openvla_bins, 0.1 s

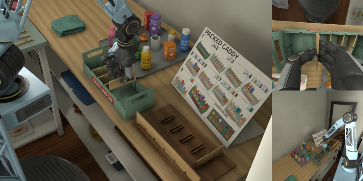R -62 -54 1366, -10 71 70, -55 -63 55, 0, tips 0 -13 175, 30 9 177, 0 9 178, -30 9 177. Base. Camera 1778, 0 -75 -67

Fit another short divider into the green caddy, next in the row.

128 129 129 129 129 129 0 128 128 128 128 128 128 128 128 128 128 128 128 128 128 128
